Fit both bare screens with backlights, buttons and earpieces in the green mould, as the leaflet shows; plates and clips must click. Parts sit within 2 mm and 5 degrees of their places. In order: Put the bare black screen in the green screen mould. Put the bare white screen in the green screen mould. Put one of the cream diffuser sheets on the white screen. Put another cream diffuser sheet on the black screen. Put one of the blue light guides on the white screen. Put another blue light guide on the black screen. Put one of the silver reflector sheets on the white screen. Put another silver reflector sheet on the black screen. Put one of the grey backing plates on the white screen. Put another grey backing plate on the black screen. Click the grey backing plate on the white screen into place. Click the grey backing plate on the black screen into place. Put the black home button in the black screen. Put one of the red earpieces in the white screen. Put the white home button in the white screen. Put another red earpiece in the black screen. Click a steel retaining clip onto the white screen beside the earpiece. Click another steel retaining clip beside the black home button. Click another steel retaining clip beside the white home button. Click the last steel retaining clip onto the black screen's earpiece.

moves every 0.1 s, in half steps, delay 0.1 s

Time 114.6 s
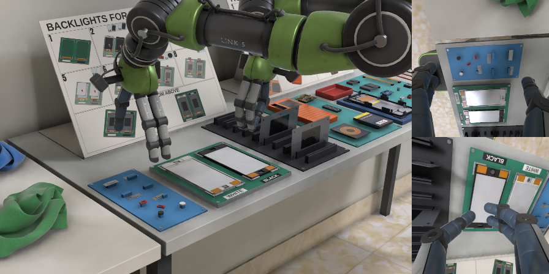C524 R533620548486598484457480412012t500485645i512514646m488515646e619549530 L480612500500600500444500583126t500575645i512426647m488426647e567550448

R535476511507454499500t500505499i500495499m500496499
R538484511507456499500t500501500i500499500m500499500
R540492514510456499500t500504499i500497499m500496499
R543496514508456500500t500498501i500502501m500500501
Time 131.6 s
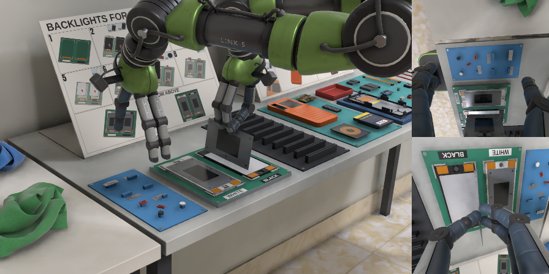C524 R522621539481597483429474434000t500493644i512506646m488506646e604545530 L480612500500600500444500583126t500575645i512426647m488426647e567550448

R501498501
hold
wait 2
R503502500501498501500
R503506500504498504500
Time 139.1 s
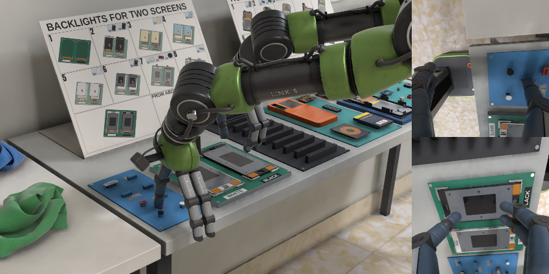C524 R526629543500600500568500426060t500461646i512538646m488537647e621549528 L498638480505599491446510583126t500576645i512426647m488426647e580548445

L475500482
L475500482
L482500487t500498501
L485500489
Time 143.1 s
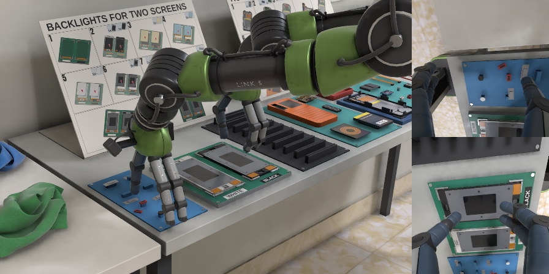C524 R526629543500600500568500426060t500461646i512538646m488537647e621549528 L488634487506599491446511583126t500575646i512426647m488426647e571550447

L558496525
L554502523
L536512516
L520522506
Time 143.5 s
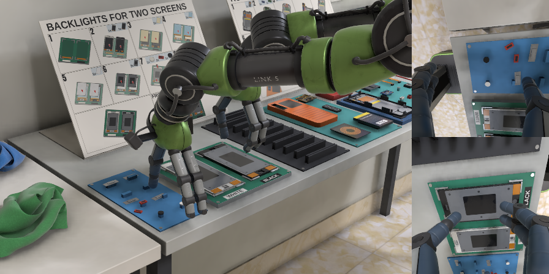C524 R526629543500600500568500426060t500461646i512538646m488537647e621549528 L497634491506599491446511583126t500575646i512426647m488426647e575549443

L507524502
L503520500
L501512499
L500508500
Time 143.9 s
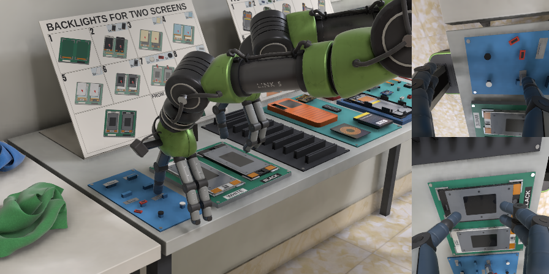C524 R526629543500600500568500426060t500461646i512538646m488537647e621549528 L498638491506599491446511583126t500575646i512426647m488426647e575549443

L493504507
L485502514
L487502512
L491500508
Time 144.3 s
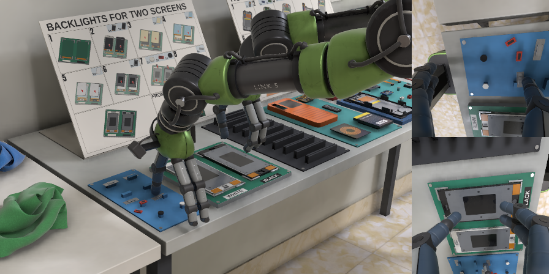C524 R526629543500600500568500426060t500461646i512538646m488537647e621549528 L496639493506599491446511583126t500575645i512426647m488426647e572549444

L499492501
L501484499
L503472497
L500468503
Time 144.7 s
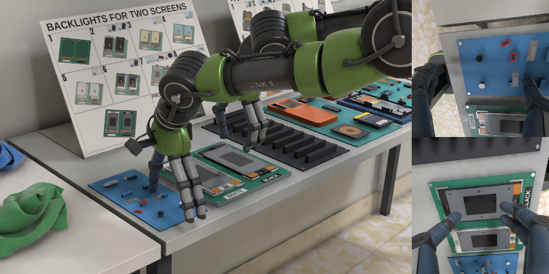C524 R526629543500600500568500426060t500461646i512538646m488537647e621549528 L495637493506599491446511583126t500575645i512426647m488426647e573549444

L485474522
L468486545
L448496573
L440500585
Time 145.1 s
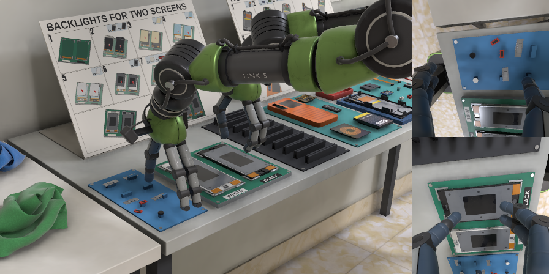C524 R526629543500600500568500426060t500461646i512538646m488537647e621549528 L491634499506599491446511583126t500575645i512426647m488426647e567550446

L444500581
L459498562
L479498536
hold
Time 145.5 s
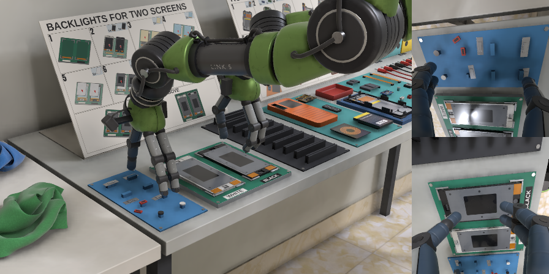C524 R526629543500600500568500426060t500461646i512538646m488537647e621549528 L482634511506599491446511583126t500575645i512426647m488426647e556551453

hold
hold
hold
hold
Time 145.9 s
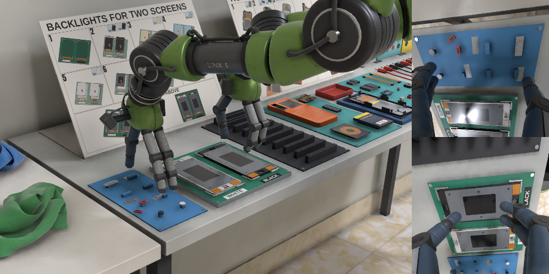C524 R526629543500600500568500426060t500461646i512538646m488537647e621549528 L482634511506599491446511583126t500575645i512426647m488426647e556551453

hold
hold
L500498500
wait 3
L503510500
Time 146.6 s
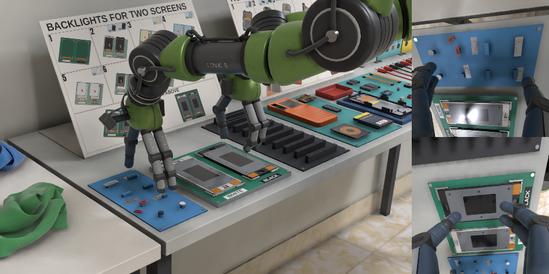C524 R526629543500600500568500426060t500461646i512538646m488537647e621549528 L482634511506599491446511583126t500575645i512426647m488426647e556551454

L503520500
L503524500
L503518500
L503512500
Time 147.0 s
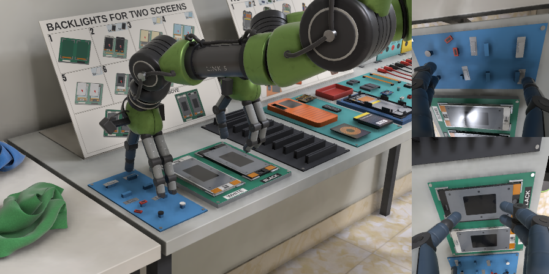C524 R526629543500600500568500426060t500461646i512538646m488537647e621549528 L482637511506599491446511583126t500575645i512426647m488426647e555551454

L500510500
L491506505
L483502511
L484502509
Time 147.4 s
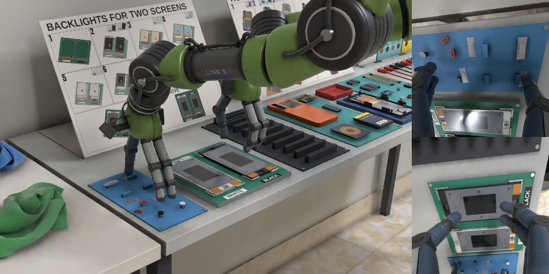C524 R526629543500600500568500426060t500461646i512538646m488537647e621549528 L481639512506599491446510583126t500576645i512426647m488426647e553551455

L488498505t500499500
L497492500
L501484499
L504472499
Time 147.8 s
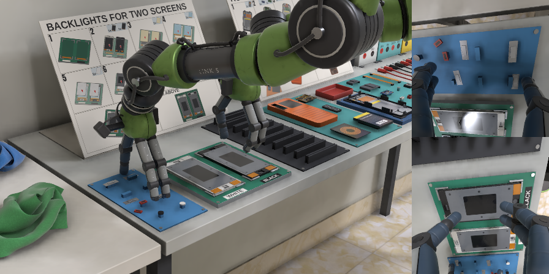C524 R526629543500600500568500426060t500461646i512538646m488537647e621549528 L479638513506599491446511583126t500575645i512426647m488426647e552551456

L503462497
L498452483503500503500
L493444466507498505500
L490430444510496507500
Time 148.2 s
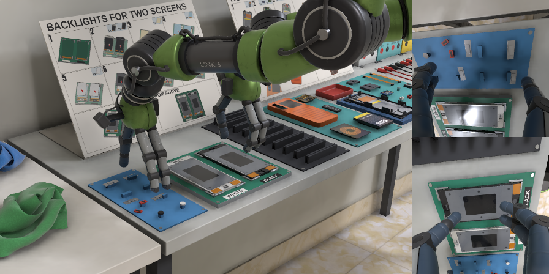C524 R526629543500600500568500426060t500461646i512538646m488537647e621549528 L479632512505600492446510583126t500575645i512426647m488426647e555551454

L487422433512496508500
L488426437510498507500
L491442451508498506500
L495464472
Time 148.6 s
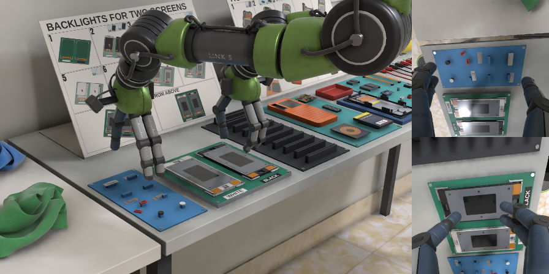C524 R526629543500600500568500426060t500461646i512538646m488537647e621549528 L477620501501600499444502583126t500575645i512426647m488426647e563551449

hold
hold
hold
hold
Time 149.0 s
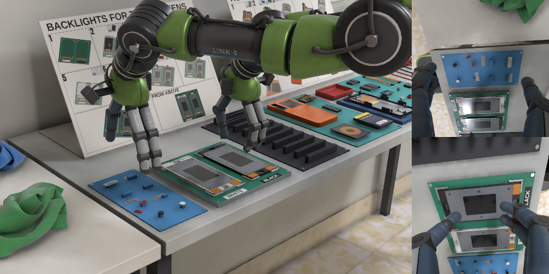C524 R526629543500600500568500426060t500461646i512538646m488537647e621549528 L476617499500600500444500583126t500575645i512426647m488426647e564551449

hold
L520512492499500499500
L539528486497502497500
L563548477493502495500
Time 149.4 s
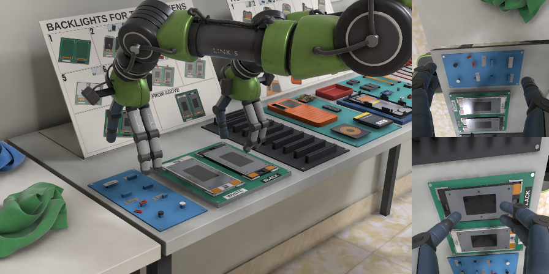C524 R526629543500600500568500426060t500461646i512538646m488537647e621549528 L478619498501600499444501583126t500575645i512426647m488426647e566551448

L579560473492502494500
L586564470489502494500
L582562471492504494500
L568550476493504495500
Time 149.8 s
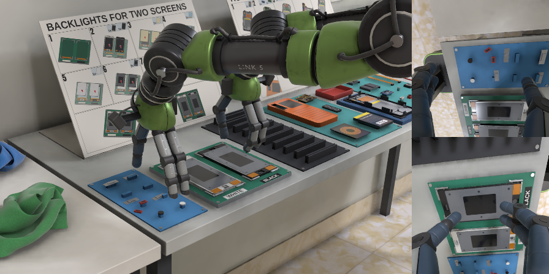C524 R526629543500600500568500426060t500461646i512538646m488537647e621549528 L491629493504600494445508583126t500575645i512426647m488426647e573549444

L550538484494502497500
L527530491
L514530495
L504524499
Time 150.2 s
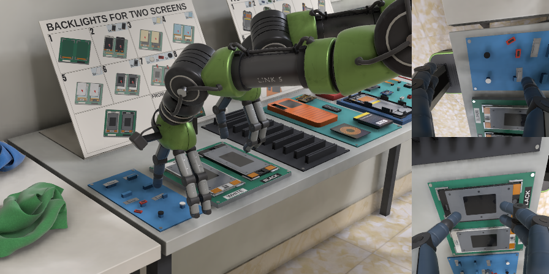C524 R526629543500600500568500426060t500461646i512538646m488537647e621549528 L498635491506599491446511583126t500575645i512426647m488426647e575549442

L503520500
L501512499
L500510500
L493504507
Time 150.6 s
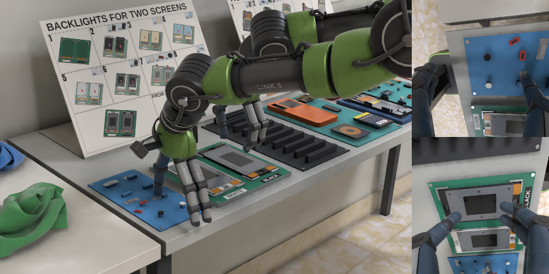C524 R526629543500600500568500426060t500461646i512538646m488537647e621549528 L498638491506599491446510584126t500575645i512426647m488426647e575549443

L487502512
L487502512t500501500
L493500507
L497492503
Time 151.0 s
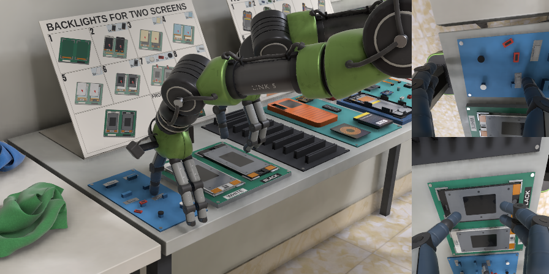C524 R526629543500600500568500426060t500461646i512538646m488537647e621549528 L495639493506599491446510583126t500575645i512426647m488426647e572549444

L501484499
L501472499
L500466503
L485472522
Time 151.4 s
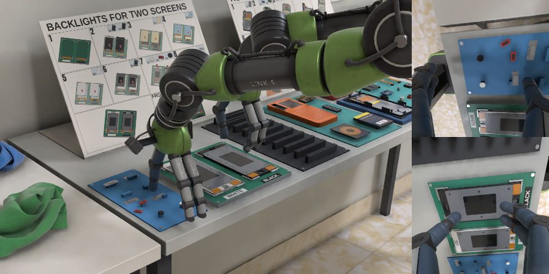C524 R526629543500600500568500426060t500461646i512538646m488537647e621549528 L495635493506599491446510583126t500576645i512426647m488426647e573549444

L468486545
L448496573
L440502585
L446500580
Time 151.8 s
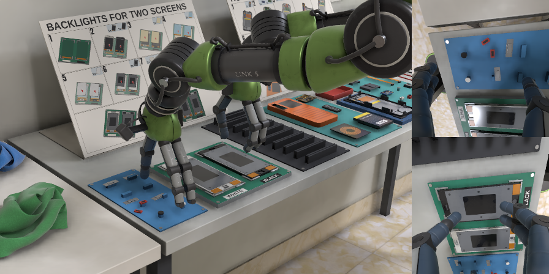C524 R526629543500600500568500426060t500461646i512538646m488537647e621549528 L488634503506599491446511583126t500576645i512426647m488426647e564551448

L459502562
L479508536
L492518515
L501522501
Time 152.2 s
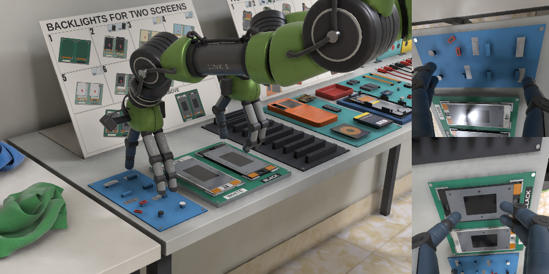C524 R526629543500600500568500426060t500461646i512538646m488537647e621549528 L482636511506599491446511583126t500576645i512426647m488426647e556551454

L501518499
L500514500
L499510501
L491506505
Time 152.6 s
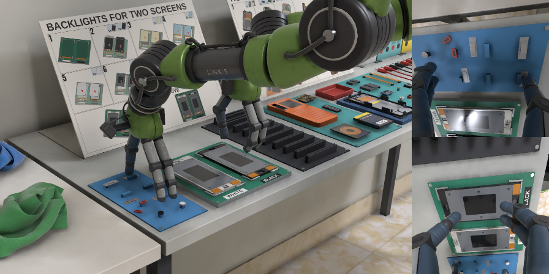C524 R526629543500600500568500426060t500461646i512538646m488537647e621549528 L482638511506599491446510583126t500576645i512426647m488426647e555551454

L484502509t500499500
L486502508
L491498505
L499492501
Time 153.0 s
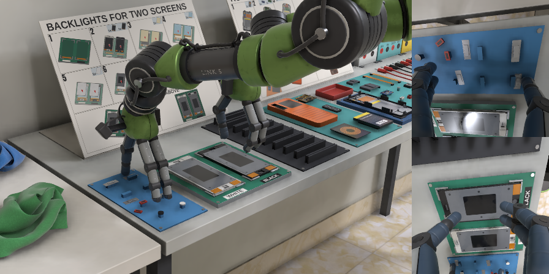C524 R526629543500600500568500426060t500461646i512538646m488537647e621549528 L480639513506599491446510584126t500574645i512426647m488426647e552551456

L501484499
L501472499
L500462497
L498452483504500502500
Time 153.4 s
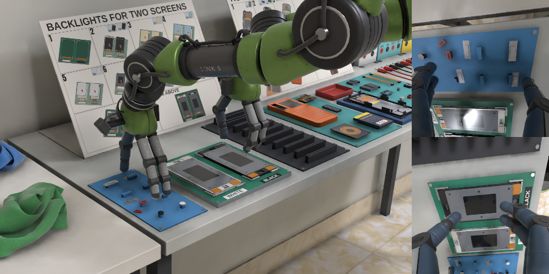C524 R526629543500600500568500426060t500461646i512538646m488537647e621549528 L480635512506599491446510583126t500574645i512426647m488426647e553551455

L493444466507498505500
L490430444511498506500
L487422433511496506500
L488426437510496507500
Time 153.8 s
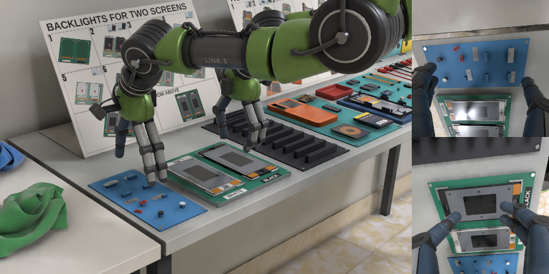C524 R526629543500600500568500426060t500461646i512538646m488537647e621549528 L477624505503600497445504583126t500575645i512426647m488426647e560551451

L492442450508498506500
L495464472
L499484487501500501500
hold
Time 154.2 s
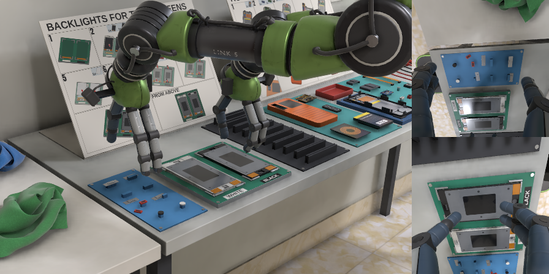C524 R526629543500600500568500426060t500461646i512538646m488537647e621549528 L476617499500600501444499583126t500575645i512426647m488426647e565551449

hold
L501498499
hold
L512506495499500499500
L527520491497500497500
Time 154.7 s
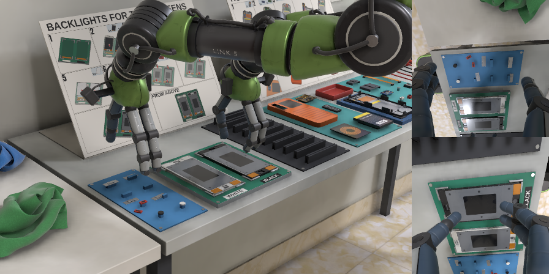C524 R526629543500600500568500426060t500461646i512538646m488537647e621549528 L476617498500600500444500583126t500575645i512426647m488426647e565551449

L550538484494502497500
L569552474492502497500
L581560469490502495500
L585564468490502493500
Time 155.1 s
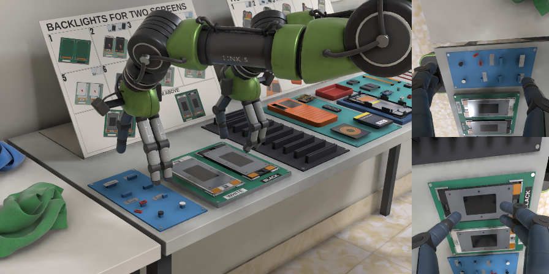C524 R526629543500600500568500426060t500461646i512538646m488537647e621549528 L484624495502600497445504583126t500575645i512426647m488426647e571550446

L575556472492502494500
L558544477493502495500
L536532486
L520530492
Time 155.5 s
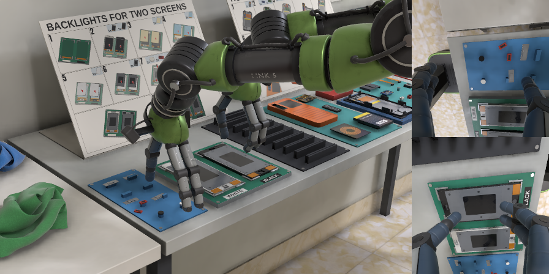C524 R526629543500600500568500426060t500461646i512538646m488537647e621549528 L496633491505600492446510583126t500575645i512426647m488426647e576549443

L509526498
L504522499
L503516500
L503512500
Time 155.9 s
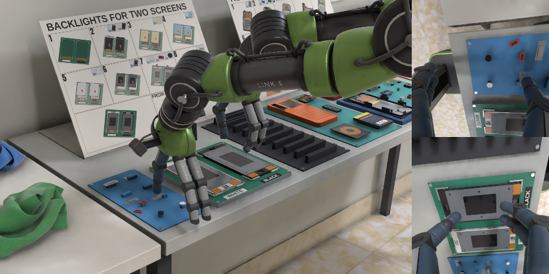C524 R526629543500600500568500426060t500461646i512538646m488537647e621549528 L497637490506599491446511583126t500575645i512426647m488426647e575549443

L496506501
L484502506
L474502510t500501500
L468502516
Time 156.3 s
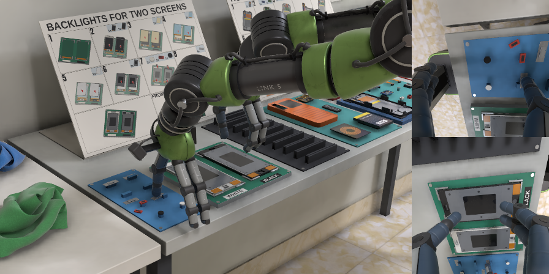C524 R526629543500600500568500426060t500461646i512538646m488537647e621549528 L496638491506600492446510583126t500575645i512426647m488426647e573549444

L471502513
hold
L494496503
L501490499
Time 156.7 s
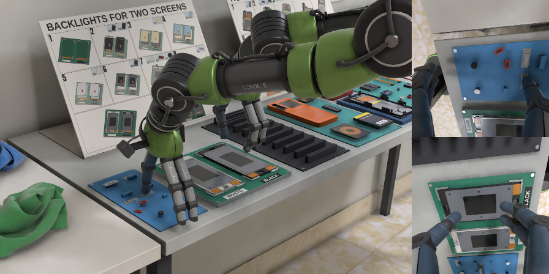C524 R526629543500600500568500426060t500461646i512538646m488537647e621549528 L491639493505600492446510584126t500575645i512426647m488426647e570550446

L503480500
L501470499
L495470513
L484480533
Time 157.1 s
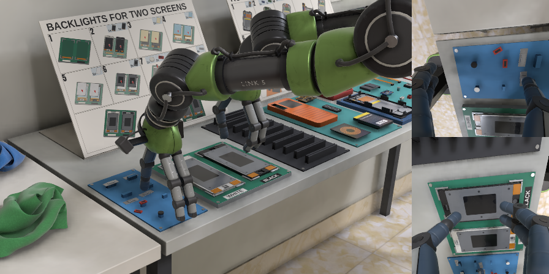C524 R526629543500600500568500426060t500461646i512538646m488537647e621549528 L491635493506599491446510583126t500576645i512426647m488426647e570550446

L471490560
L460498580
L458500585
L466500572
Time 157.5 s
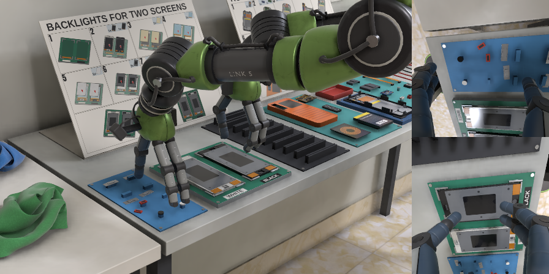C524 R526629543500600500568500426060t500461646i512538646m488537647e621549528 L486634503506599491446511583126t500576645i512426647m488426647e561551450

L480506546
L492514524
L498520507
L503520500
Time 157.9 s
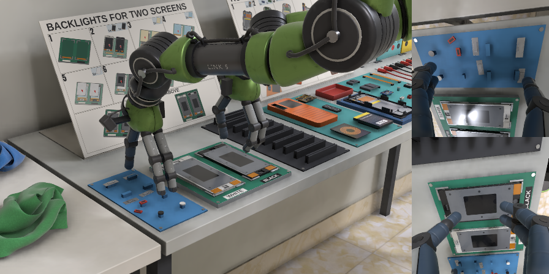C524 R526629543500600500568500426060t500461646i512538646m488537647e621549528 L482636511506599491446511583126t500576645i512426647m488426647e555551454

L501516499
L501512499
L496508504
L488504511
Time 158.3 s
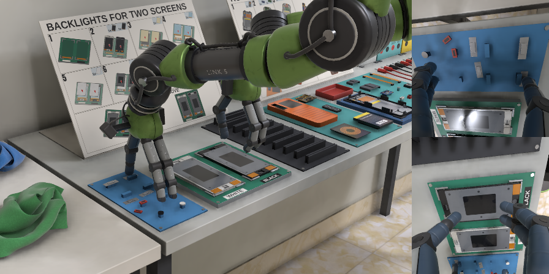C524 R526629543500600500568500426060t500461646i512538646m488537647e621549528 L482638511506599491446510583126t500576645i512426647m488426647e555551454

L485502514t500499500
L490500509
L496494504
L500488500
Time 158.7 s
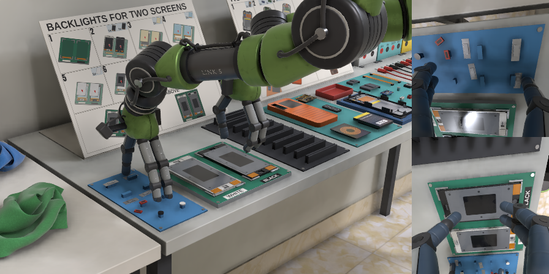C524 R526629543500600500568500426060t500461646i512538646m488537647e621549528 L480639513506599492446510583126t500574645i512426647m488426647e552551456

L501478499t500501500
L501468499
L500458489501500501500
L495448474504498502500
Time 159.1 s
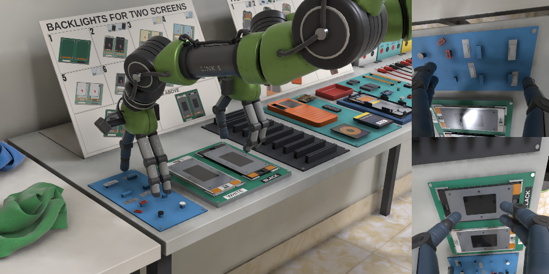C524 R526629543500600500568500426060t500461646i512538646m488537647e621549528 L480635513506599491446510583126t500575645i512426647m488426647e554551455

L491436454507498505500
L486424437510496507500
L484422433511496509500
L488432440510496507500
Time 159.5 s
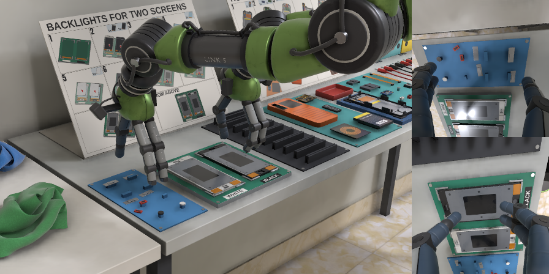C524 R526629543500600500568500426060t500461646i512538646m488537647e621549528 L478624505503600496444505583126t500575645i512426647m488426647e561551450

L493454460507498505500
L497476479
hold
hold
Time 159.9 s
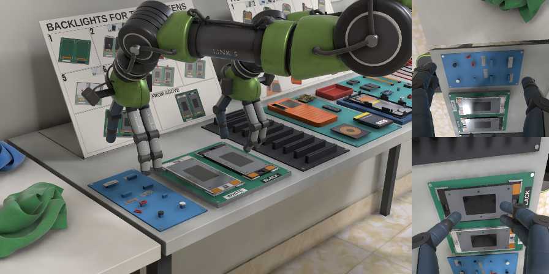C524 R526629543500600500568500426060t500461646i512538646m488537647e621549528 L476617499500600500443500582126t500575645i512426647m488426647e564551449

hold
hold
L512520516496502498500
L521544532493502495500
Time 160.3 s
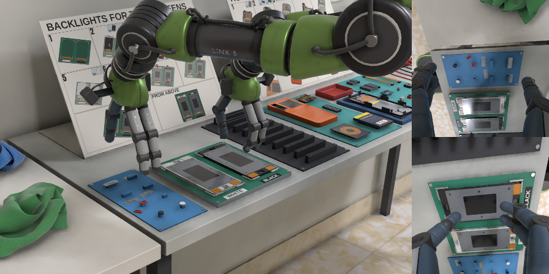C524 R526629543500600500568500426060t500461646i512538646m488537647e621549528 L476617499500600500443500582126t500575645i512426647m488426647e564551449

L532570552490504493500
L536582559488504492500
L535574555489504494500
L527558544493504495500
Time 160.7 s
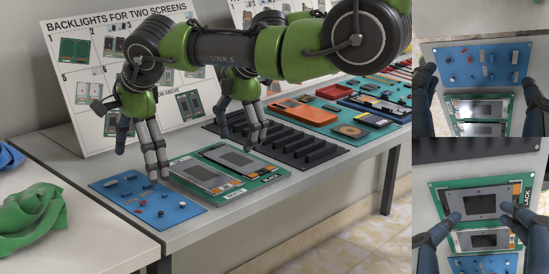C524 R526629543500600500568500426060t500461646i512538646m488537647e621549528 L481629507504600493445508583126t500575645i512426647m488426647e558551452

L517538525
L509524510
L504514502500500500500
hold
